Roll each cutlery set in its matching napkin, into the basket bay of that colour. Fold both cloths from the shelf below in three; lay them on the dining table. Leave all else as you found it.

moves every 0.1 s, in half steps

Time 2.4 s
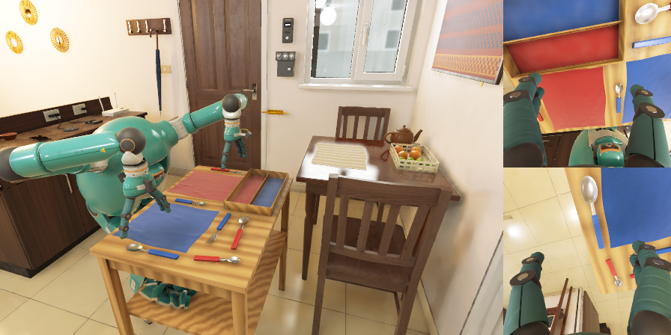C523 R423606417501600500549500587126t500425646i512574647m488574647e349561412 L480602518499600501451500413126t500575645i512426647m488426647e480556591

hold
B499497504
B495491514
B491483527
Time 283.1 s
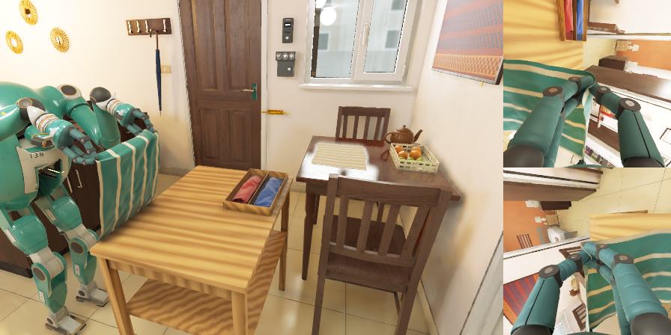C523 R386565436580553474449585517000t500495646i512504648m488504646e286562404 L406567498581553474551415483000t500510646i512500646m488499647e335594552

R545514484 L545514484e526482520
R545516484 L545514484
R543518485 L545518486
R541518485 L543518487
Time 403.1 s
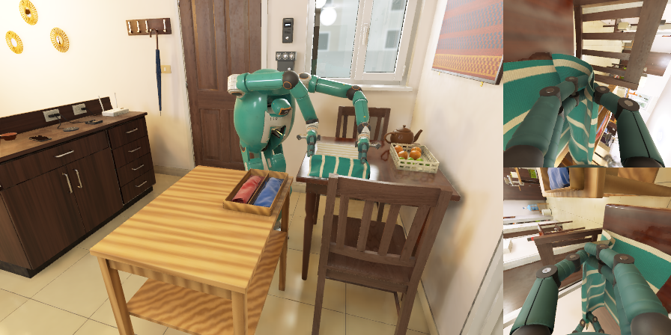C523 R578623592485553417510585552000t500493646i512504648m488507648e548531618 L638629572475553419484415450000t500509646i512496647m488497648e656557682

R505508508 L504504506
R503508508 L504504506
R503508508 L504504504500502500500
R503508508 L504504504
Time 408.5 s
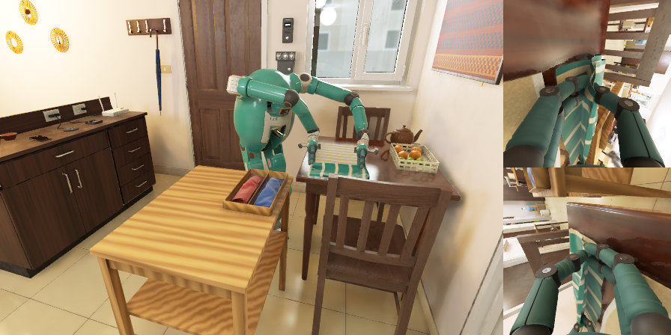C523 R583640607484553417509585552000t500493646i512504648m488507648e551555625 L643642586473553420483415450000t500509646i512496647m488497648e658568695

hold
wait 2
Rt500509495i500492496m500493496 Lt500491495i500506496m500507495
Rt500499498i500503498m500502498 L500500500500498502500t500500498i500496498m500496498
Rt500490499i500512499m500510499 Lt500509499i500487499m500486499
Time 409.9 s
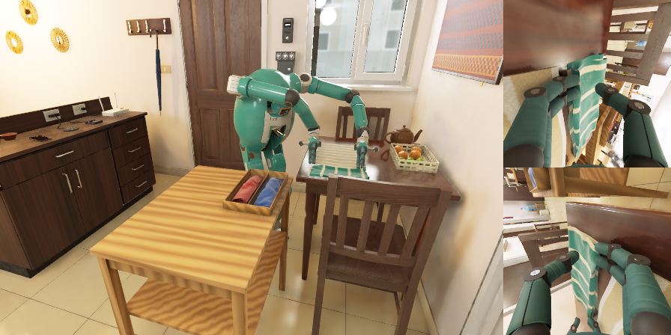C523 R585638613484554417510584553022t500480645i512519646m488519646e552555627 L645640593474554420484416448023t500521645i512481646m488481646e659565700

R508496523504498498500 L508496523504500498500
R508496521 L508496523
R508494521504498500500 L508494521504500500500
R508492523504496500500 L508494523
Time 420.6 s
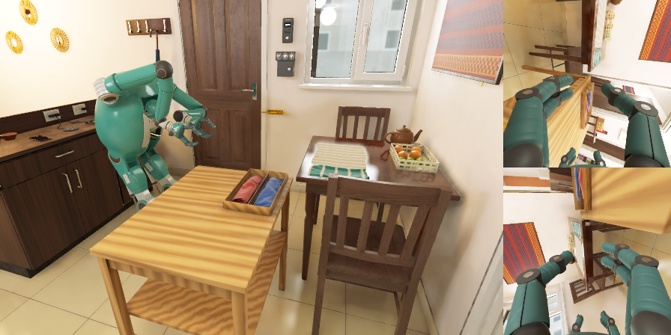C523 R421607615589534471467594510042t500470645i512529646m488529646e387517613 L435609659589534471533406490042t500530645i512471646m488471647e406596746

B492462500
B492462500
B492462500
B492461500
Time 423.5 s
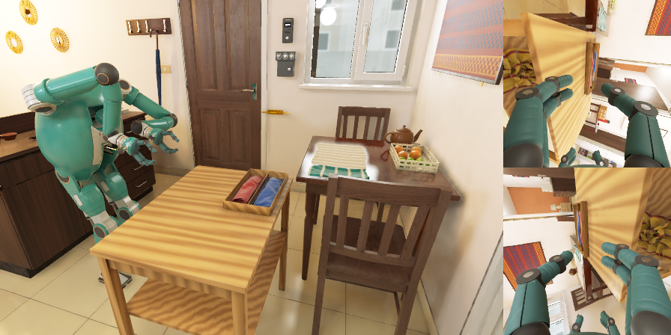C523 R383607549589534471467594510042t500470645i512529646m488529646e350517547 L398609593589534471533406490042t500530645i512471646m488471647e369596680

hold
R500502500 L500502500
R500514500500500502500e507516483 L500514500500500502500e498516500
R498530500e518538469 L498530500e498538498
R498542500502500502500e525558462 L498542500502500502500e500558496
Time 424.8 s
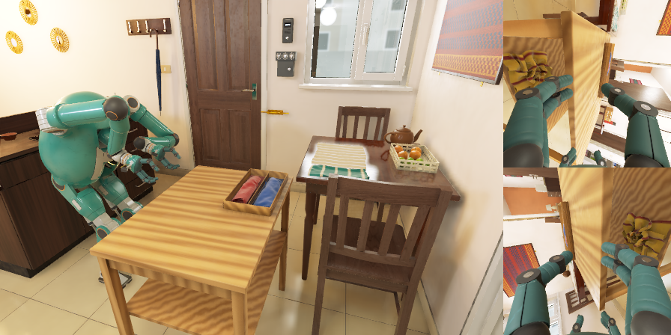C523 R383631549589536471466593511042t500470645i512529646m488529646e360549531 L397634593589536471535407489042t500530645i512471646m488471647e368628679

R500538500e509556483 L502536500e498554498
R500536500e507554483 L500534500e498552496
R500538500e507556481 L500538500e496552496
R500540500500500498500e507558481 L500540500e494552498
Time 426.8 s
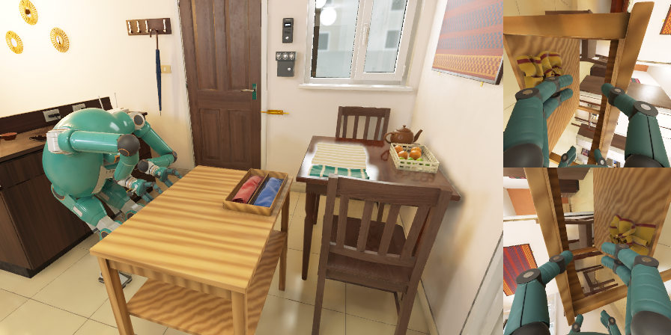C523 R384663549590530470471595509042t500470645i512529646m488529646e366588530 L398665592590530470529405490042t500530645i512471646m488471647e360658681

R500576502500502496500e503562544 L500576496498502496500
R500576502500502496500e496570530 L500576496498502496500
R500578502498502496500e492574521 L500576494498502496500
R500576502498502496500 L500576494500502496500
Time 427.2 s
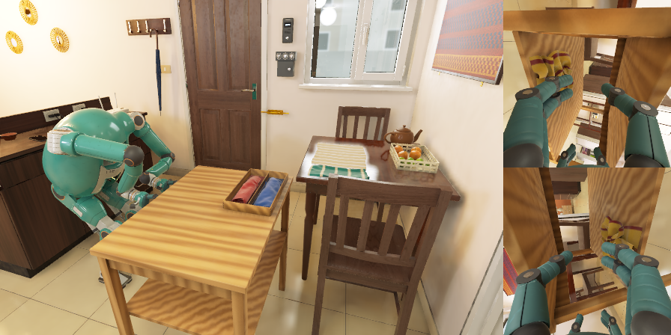C523 R384680550591527468475596509042t500470645i512529646m488529646e366603538 L398682591591526468525404492042t500530645i512471646m488471647e356660683

R502576502500500496500 L500576496500500496500
R502576502500500496500 L500574496498500496500
R502576502498500496500 L502574494498500496500
R502576502498498496500e472570498 L502576494498500496500
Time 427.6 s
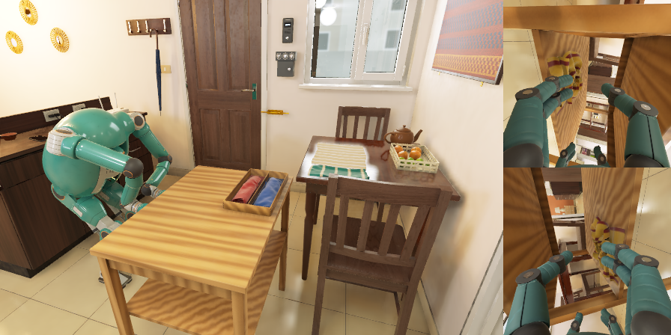C523 R385696550592523467479597508042t500470645i512529646m488529646e361619540 L398699589592523468522403493042t500530645i512471646m488471647e352663680

R504576500e467570489 L502576496
R506576500500500498500e463568489 L504576496500500498500
R508574499e459566485 L510574495
R512572497e456564479 L513572493
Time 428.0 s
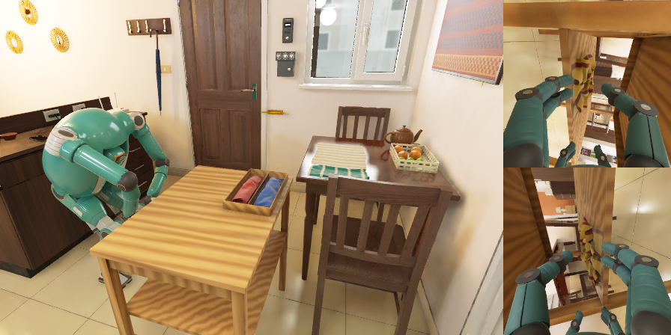C523 R387713550592521467481598507042t500470645i512529646m488529646e353634538 L399715589592521468520402493042t500530645i512471646m488471647e349666673

R519562492e460552475 L521560492500500500500
R525550490e464542477 L525548490
R521532492e475528484 L521532492
R512518495e485516489 L514520495
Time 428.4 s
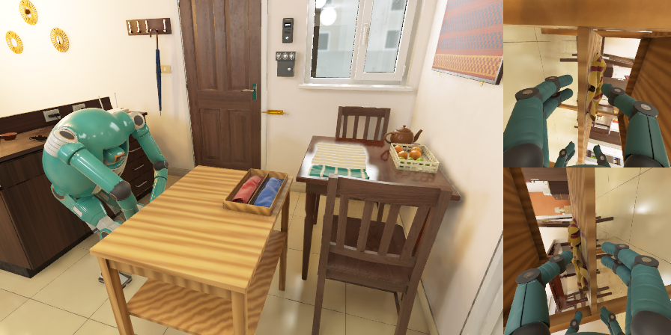C523 R391722548592521467481598507042t500470645i512529646m488529646e345644533 L404725587592521468519402494042t500530645i512471646m488471647e349667665

R506508498 L508508497
L502502500
hold
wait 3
R504502500 L504502500
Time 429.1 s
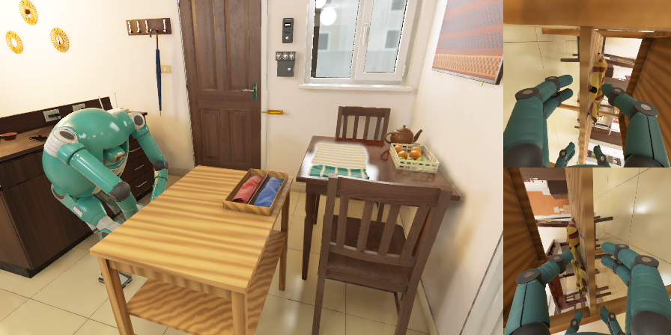C523 R392723548592521468480598508042t500470645i512529646m488529646e344645533 L404725587592521468520402493042t500530645i512471646m488471647e349667664

R506504500e492508495 L506504502
R508506499e490510495 L508504501
R510506499e494508498 L510504499
R510504499e496506500 L510504499
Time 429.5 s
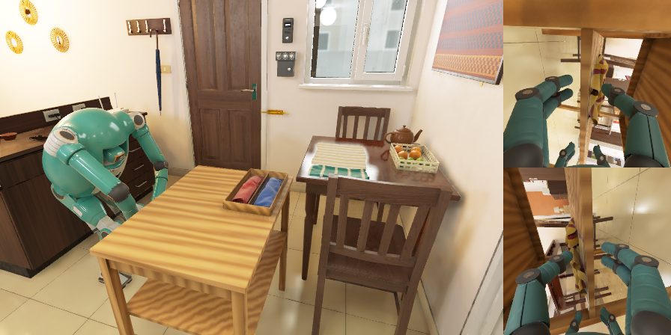C523 R394724548592521467480598507042t500470645i512529646m488529646e343646532 L406726587592521468520402493042t500530645i512471646m488471647e350667664

R510504499e496506500 L510504501
R510504499498500500500e496506500 L510504501
R510504497e496506498 L510504499
R510504497e496506498 L510502497
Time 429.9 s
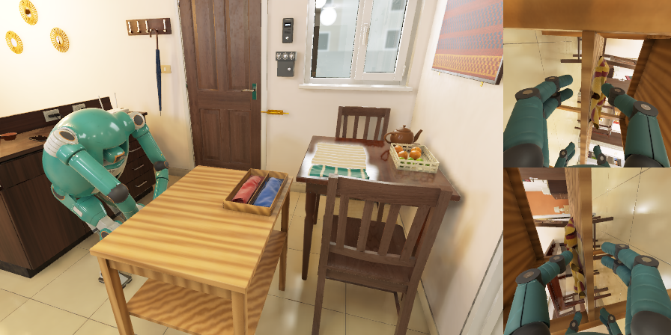C523 R396725548592521467480598507042t500470645i512529646m488529646e342647532 L408727587592521468520402493042t500530645i512471646m488471647e350667663

R510504497e496504496 L510502497
R510504497e496504496 L510504499
R510502497e496504496 L510504499
R512502497e496504498 L510502499
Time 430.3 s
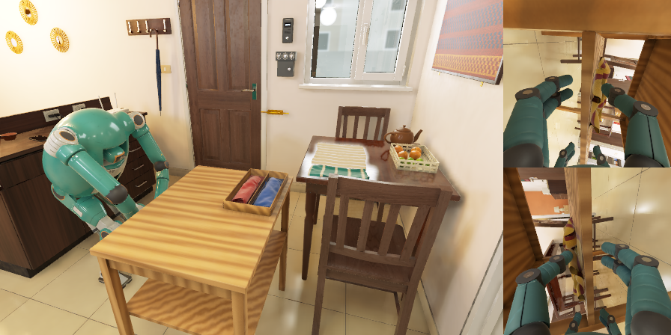C523 R398726547592521467480598507042t500470645i512529646m488529646e341648531 L410728586592521468520402493042t500530645i512471646m488471647e351667661

R512502497e496504498 L510502497
R510502497e496504496 L510502497
R510502495 L510500497
R510500495 L510500497
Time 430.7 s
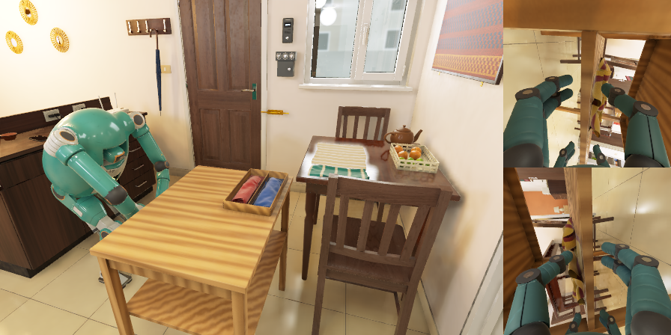C523 R400726546592521467480598507042t500470645i512529646m488529646e340648530 L412728586592521468520402493042t500530645i512471646m488471647e352666660

R510500497500498498500 L510500497
R510502497e494504494 L510502497
R510502497e493506492 L510502497
R512500495e498502494 L510500495
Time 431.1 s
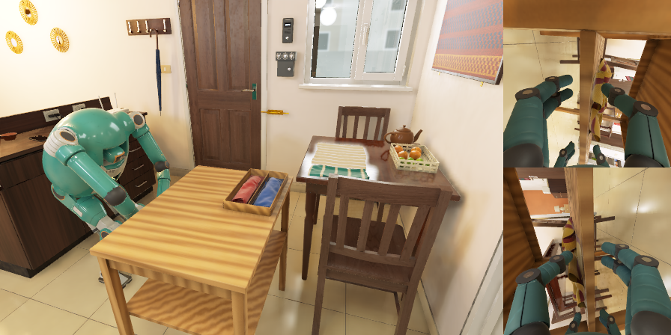C523 R403726545592520468481598507042t500470645i512529646m488529646e339649530 L415728585592521468520402493042t500530645i512471646m488471647e353666659

R512500497e498500496 L510500495
R510500497e496502496 L510500495
R510500495e496502496 L510500495
R510500495e498502496 L510500497
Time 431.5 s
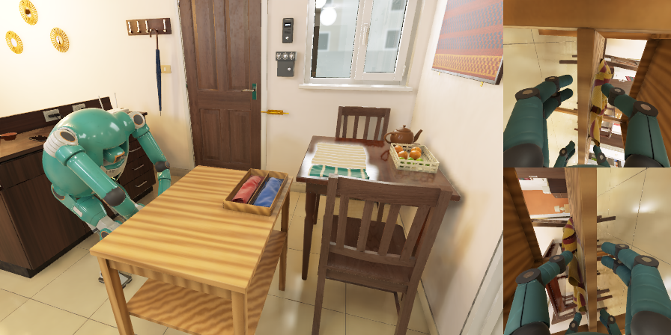C523 R405726545592520468481598506042t500470645i512529646m488529646e339649529 L417728584592521468520402493042t500530645i512471646m488471647e354666657

R510502495e498502498 L510502497
R510504497 L510504497
R510506497 L508504495
R508506497 L508504497
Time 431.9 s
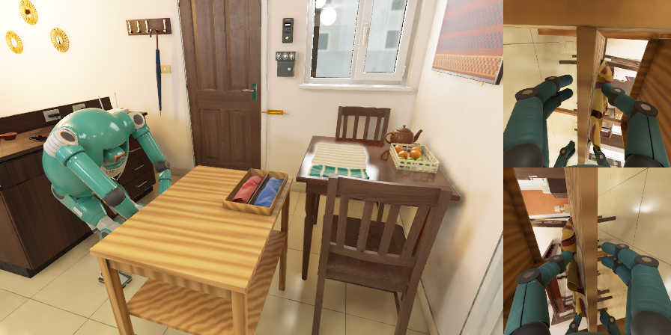C523 R408727544592520468481598506042t500470645i512529646m488529646e338650529 L419729584592521468520402493042t500530645i512471646m488471647e354665656

R508506497 L510504497
R506508498 L508506497
R504508500 L504508498
hold
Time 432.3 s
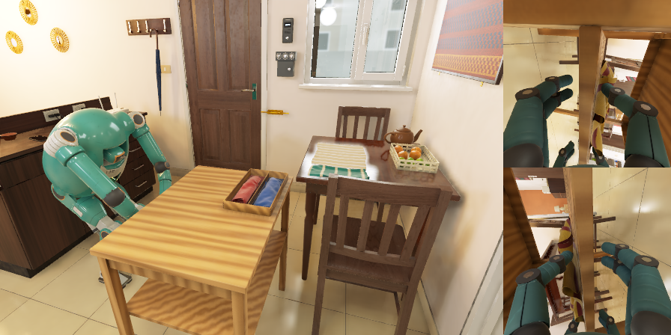C523 R409728543592520468481598506042t500470645i512529646m488529646e337651531 L421730583592521468520402493042t500530645i512471646m488471647e355665653

hold
hold
R500502498 L500502502
R500504498 L500504502
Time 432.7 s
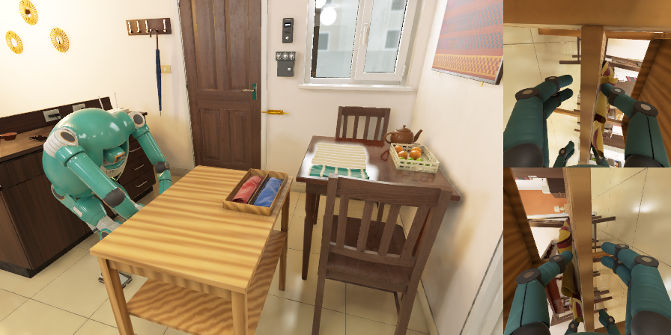C523 R409729543592520468481598506042t500470645i512529646m488529646e337651531 L421731583592521468520402493042t500530645i512471646m488471647e355665653

R500506500 L500504500
R500506502 L500504500
R500506500 L500504500
R500506500 L500504500
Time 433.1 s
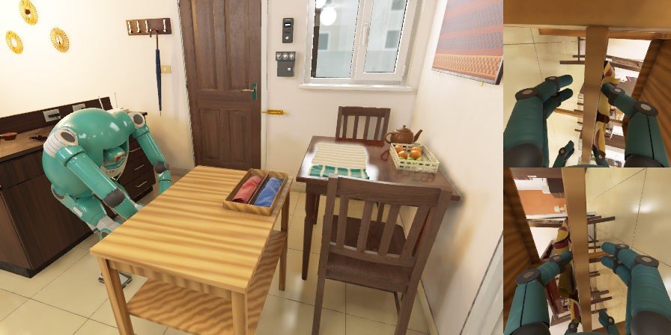C523 R409730543593520468481598506042t500469646i512529646m488529646e336652532 L420732583592521468520402493042t500530645i512471646m488471647e354665652

R500508500 L500504498
R500508500 L500504500
R500508500 L500504500
Rt500505499 L500506500
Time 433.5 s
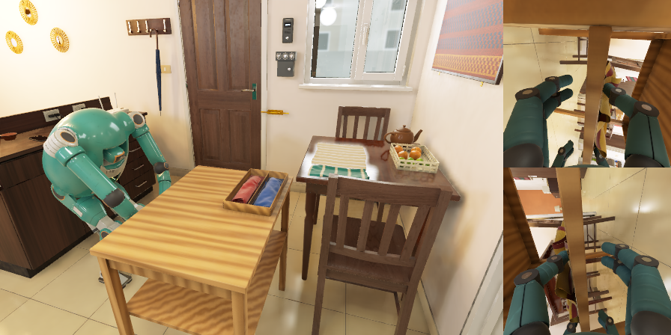C523 R409731543593520468481598506046t500466646i512529646m488529646e335653533 L420732583592521468520402493044t500532646i512471646m488471647e354665651

R496506500 L498506500t500498500
R492506503t500507499 L494504502
R490506503t500508499 L492504503t500496499
R488506503t500509499 L490504505t500495499
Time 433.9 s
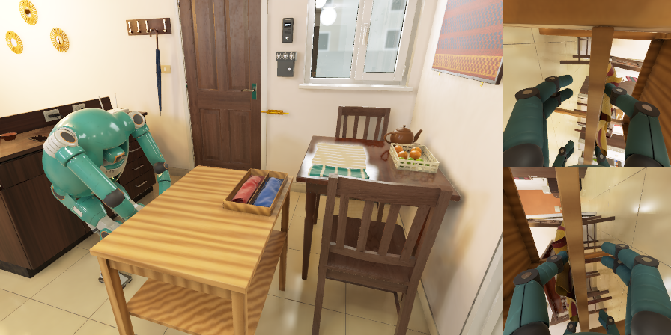C523 R408731544593519468482598506046t500466646i512529646m488529646e335653533 L419733583592521468520402493046t500533646i512471646m488471647e353666651

R488506503t500510498 L490504505t500494499
R488508505t500511498 L490504505t500493499
R488508505t500511498 L490504505
R486508505t500512498 L490504505t500492499
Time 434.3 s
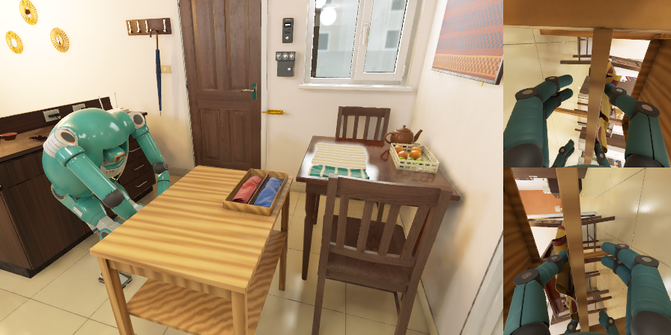C523 R406731544593519468482598506046t500466646i512529646m488529646e335654533 L418733584592521468519402493045t500533646i512471646m488471647e353666653

R486508505t500513498 L490506503
R486508505 L488506505t500491498
R486508505t500514497 L488504505
R486508505t500515497 L488506505t500490498
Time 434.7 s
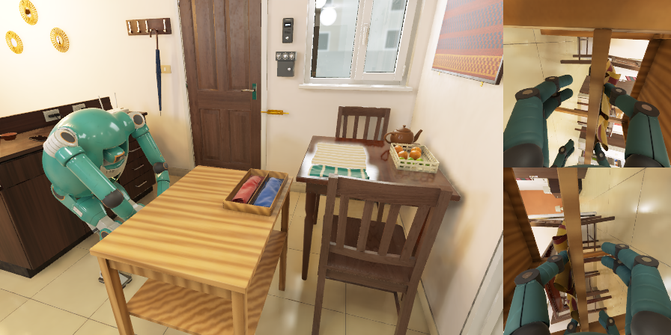C523 R405731545593519468482598506045t500466646i512529646m488529646e334654533 L416732585592520468519402494044t500532646i512471646m488471647e352666654

R486508505 L488506505t500490498
R484508503t500516496 L489506507
R484508503 L491506507t500489498
R486508505t500516496 L491506507
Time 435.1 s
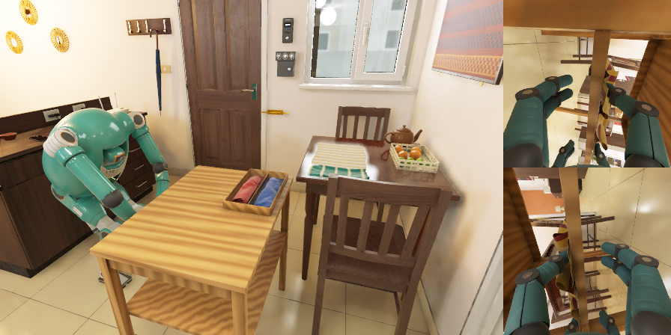C523 R403730546593519468482598506044t500468646i512529646m488529646e334654532 L414732585592520468519402494044t500532646i512471646m488471647e351667655

R488508505t500516496 L490506505
Rt500516496
Rt500516496 Lt500489497
Rt500516496
hold
R492510503t500517495 L496508502t500489497
R490510503 L492508505t500489497
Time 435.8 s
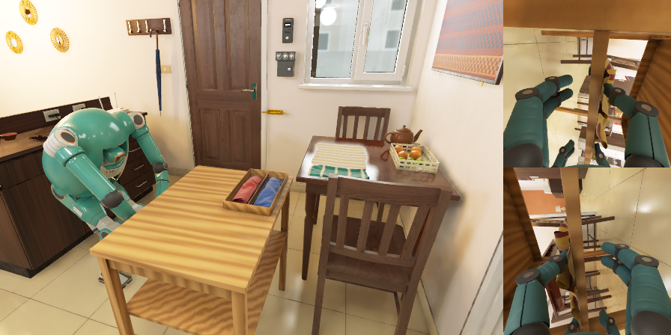C523 R402730546593519468482598506043t500469646i512529646m488529646e334654532 L413732586592520468519402494043t500531645i512471646m488471647e351667656

R486512503 L490508505
R486512505 L488508505t500489497
R486512505 L488508505
R484512505 L488508505t500489498
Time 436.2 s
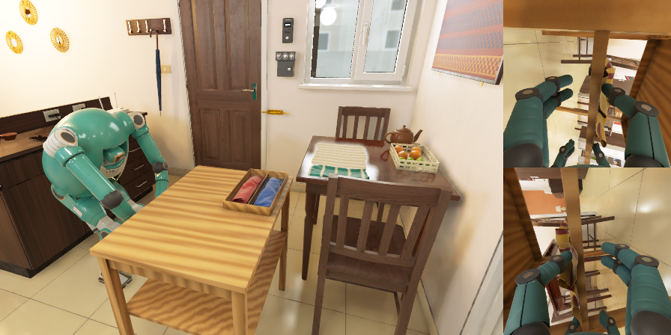C523 R400730547593519468482598506042t500470645i512529646m488529646e334654532 L411732586592520468519402494042t500530645i512471646m488471647e350667657

R486512503 L490508505t500489498
R496502500t500501500 L492506507
Rt500489503 L496504504
R498500500t500487504 Lt500503501
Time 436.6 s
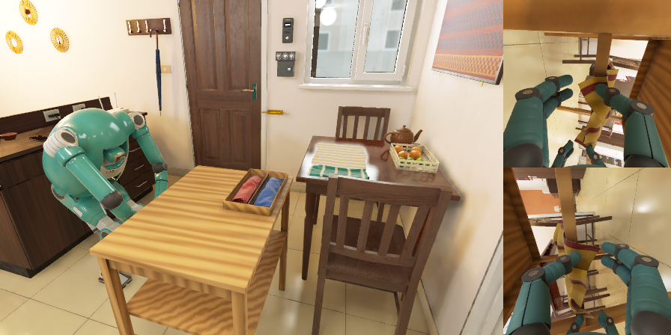C523 R398732547593520468481598506031t500481643i512529646m488529646e333655532 L410733587592521468520402493032t500520643i512471646m488471647e349668658

R498500500t500489503 Lt500509502
Lt500509502
Lt500506501
hold
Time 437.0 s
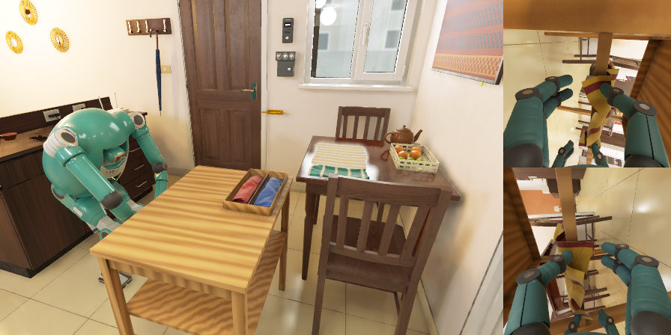C523 R398732547592520468481598506041t500470645i512529646m488529646e333655531 L410733587592521468520402493041t500528645i512471646m488471647e349668658

Rt500505500i500495500m500496500 L500498500t500495500i500504500m500505500
R500496500 L500496500t500495500
R498494500t500505500m500496500 L498494502i500504500m500505500
R498492500t500505500i500495500m500496500 L498494502t500495500i500504500m500505500
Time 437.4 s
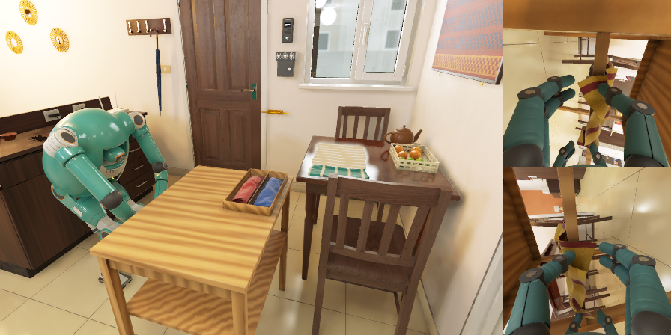C523 R398731547592520468481598506033t500475645i512525646m488526646e333654531 L409732587592521468520402493033t500524645i512475646m488475646e349667659

R500492500t500505500i500495500m500496500 L498494502t500495500i500504500m500505500
R500492500t500505500i500495500m500496500 L498492500i500504500m500505500
R500492500t500505500i500495500m500496500 L500492500t500495500i500504500m500505500
R500494502t500505500i500495500m500496500 L500494500t500496500i500504500m500505500
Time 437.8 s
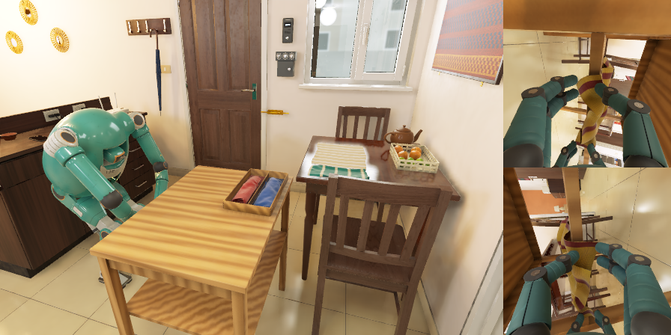C523 R398729547592520468481598506023t500480645i512519646m488521646e335653529 L409730587592521468520402493023t500519645i512479646m488480647e350667660

R500494500t500505500i500495500m500496500 L500494500t500496500i500504500m500505500
R500494500t500505500i500495500m500496500 L500494500t500496500i500504500m500505500
R500492500t500505500i500495500m500496500 L500492500t500496500i500504500m500505500
R500492500t500505500i500495500m500496500 L500492500t500496500i500504500m500505500
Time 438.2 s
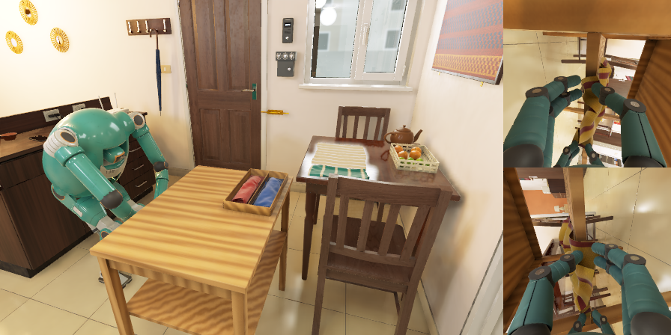C523 R398728547592520468481598506012t500486645i512514647m488517646e335652528 L409729587592521468520402493013t500514645i512483646m488486647e350667662

R500492500t500505500i500495500m500496500 L500492500t500496500i500504500m500505500
R500492500t500505500i500495500m500496500 L500494500t500496500i500504500m500505500
R502494500t500505500i500495500m500496500 L500494500t500496500i500504500m500505500
Rt500504500i500495500m500496500 Lt500496500i500504500m500505500
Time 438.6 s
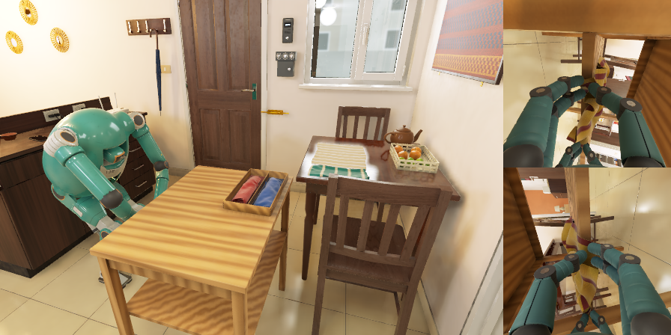C523 R398726547592520468481598506002t500491645i512509647m488513646e336651527 L409728587592521468520402493004t500510645i512487646m488491647e350667663

Ri500496500m500496500 Lt500496500i500504500m500505500
Ri500497500m500496500 Lt500496500i500504500m500505500
R498500500m500495500 Lt500496500i500504500m500505500
Rm500495500 Lt500495500i500505500m500505500
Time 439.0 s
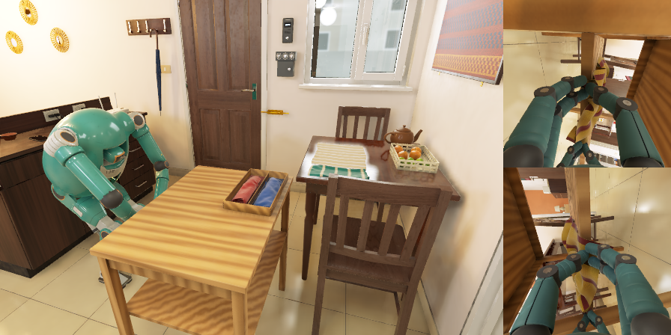C523 R398726547592520468481598506000t500494646i512505647m488508646e336651527 L409727587592521468520402493000t500506645i512492646m488496647e350667663

Rt500502499i500498499m500499500 Li500505500
Rt500506498i500495498m500498499 Li500505500
Rt500509496i500493497m500496498 Li500506500
Rt500510495i500491496m500494497 Lt500495498i500503499m500505498
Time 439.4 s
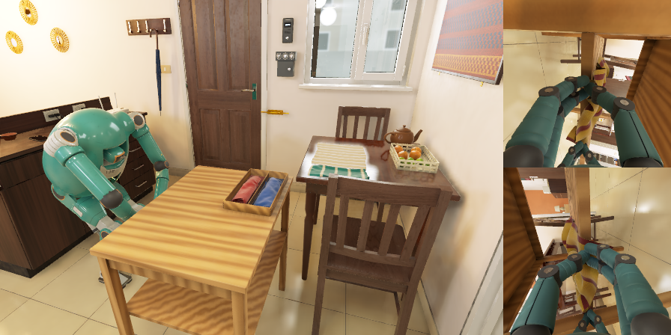C523 R398726547592520468481598506000t500496645i512504647m488506646e336651527 L409727587592521468520402493000t500505647i512495647m488497648e350667663

Rt500502499i500497499m500499499 Lt500491496i500505497m500508496
Rt500501500i500498499m500501500 Lt500486493i500508495m500511494
Lm500511494
Rt500502499 Li500508496
Rt500502499m500499500
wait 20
Rt500499500i500500499m500502500 Lt500491495i500505497m500507496
Rt500484502i500515502m500516502 L498500500500502498500t500510501i500488502m500489501
R498500500500500498500t500464502i500531502m500531502 Lt500534502i500469502m500464501
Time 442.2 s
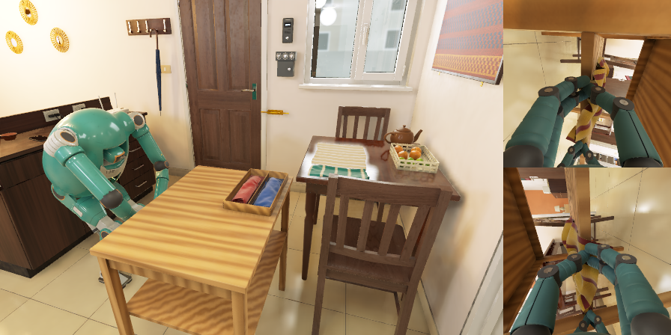C523 R398726547592520468481598506000t500493646i512506647m488509647e336651527 L409727587592521467519402493000t500503645i512495646m488496647e350667663

R496502502t500461501i500544500m500536501 L498500502500500498500t500546501i500456501m500459501
R494502502500500498500t500469499m500528499 L496500502498500496500i500464499
R496502502498500496500t500481498m500520498 L496502502498500496500t500523498i500477498m500477498
R496504502498500496500 L496502500500500496500t500510498
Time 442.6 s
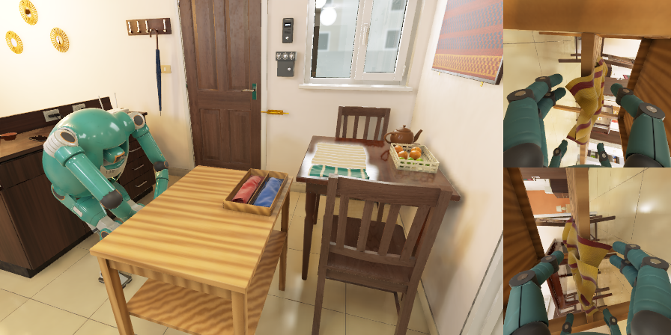C523 R397726548593518468483598506075t500454647i512547647m488545648e335652528 L408727588593518467517402494075t500547647i512454648m488457648e350667663

R496504502500502496500t500495499 L496502500500500496500
R496504500500502496500 L496502502498500496500
R496504500498500496500 L498502502498500496500
R496504502498498496500 L498502500500500496500
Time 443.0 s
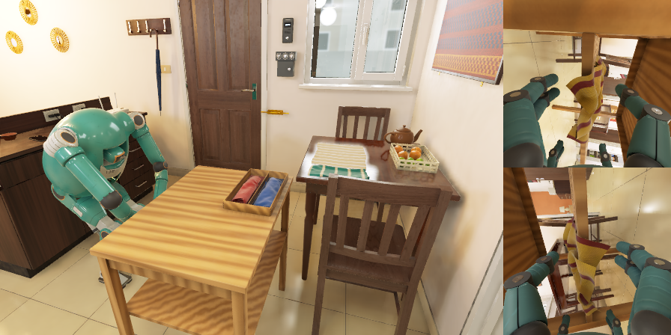C523 R396727548593515467486599505084t500449646i512550647m488550647e333654530 L408728588593515467514401495085t500552646i512450647m488450647e349668661

R496504502500500496500 L498502500500500496500
R498504500500500496500 L498502500498500496500
R498504500498500496500 L498502500498500496500
R500506500498500496500 L500502500498500496500
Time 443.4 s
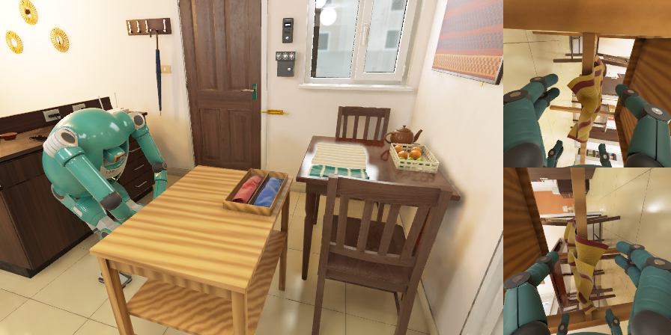C523 R395728548594511467489599504084t500449646i512550647m488550647e331656532 L407728588593512466511401496085t500552645i512450647m488450647e348668660

R500506500500500496500 L500502500500500496500
R500506502500500496500 L500502500500500496500
R500506500e482512505 L500504500498500496500
R500506500498500496500 L500504500498500496500
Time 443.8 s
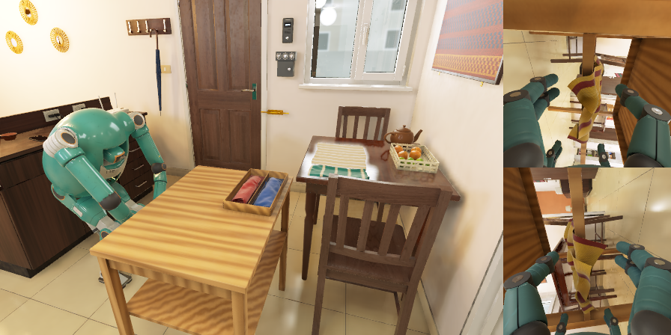C523 R396729549594509467492600503084t500449646i512550647m488550647e329658535 L407729588594508466508400497085t500552645i512450647m488450647e348668657

R498506498 L500504500500500496500
R500508502500500496500 L500504500500500496500
R500508500500500496500 L500504500498500496500
R498508500
